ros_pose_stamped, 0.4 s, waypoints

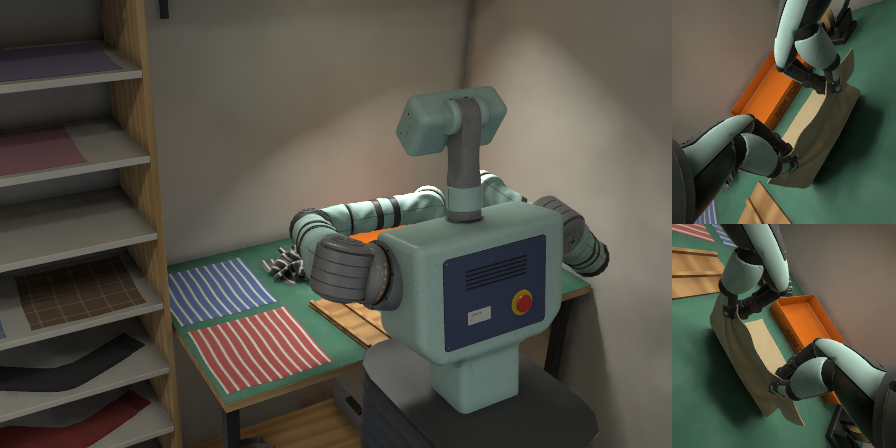R 427 -280 114, -15 -4 -99, 94 29 -16, 0, tips 13 33 105, 18 41 105, 4 38 106. L 423 -172 112, -12 3 -99, -96 26 12, 0, tips 12 -33 105, 19 -41 105, 4 -37 105. Base. Camera -899 811 1013, 78 -44 -44, -49 -87 2
right_pose: {position: {x: 0.4266, y: -0.2798, z: 0.1137}, orientation: {x: -0.592, y: -0.802, z: 0.063, w: 0.048}}
right_gripper: {position: 0.0000}
right_thumb: {thumb_x: 0.0130, thumb_y: 0.0330, thumb_z: 0.1052}
right_index: {index_x: 0.0182, index_y: 0.0411, index_z: 0.1052}
right_middle: {middle_x: 0.0041, middle_y: 0.0384, middle_z: 0.1061}
left_pose: {position: {x: 0.4228, y: -0.1724, z: 0.1123}, orientation: {x: 0.606, y: -0.793, z: -0.047, w: 0.039}}
left_gripper: {position: 0.0000}
left_thumb: {thumb_x: 0.0120, thumb_y: -0.0331, thumb_z: 0.1047}
left_index: {index_x: 0.0188, index_y: -0.0412, index_z: 0.1053}
left_middle: {middle_x: 0.0036, middle_y: -0.0373, middle_z: 0.1052}
base: {forward: 0.0000, left: 0.0000, turn_left: 0.000}

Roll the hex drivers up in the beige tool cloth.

right_pose: {position: {x: 0.4302, y: -0.2819, z: 0.1126}, orientation: {x: -0.595, y: -0.799, z: 0.069, w: 0.050}}
right_thumb: {thumb_x: 0.0167, thumb_y: 0.0623, thumb_z: 0.0906}
right_index: {index_x: 0.0152, index_y: 0.0221, index_z: 0.0955}
right_middle: {middle_x: 0.0042, middle_y: 0.0281, middle_z: 0.1001}
left_pose: {position: {x: 0.4263, y: -0.1701, z: 0.1117}, orientation: {x: 0.606, y: -0.793, z: -0.053, w: 0.041}}
left_thumb: {thumb_x: 0.0160, thumb_y: -0.0611, thumb_z: 0.0905}
left_index: {index_x: 0.0148, index_y: -0.0216, index_z: 0.0951}
left_middle: {middle_x: 0.0045, middle_y: -0.0283, middle_z: 0.0997}
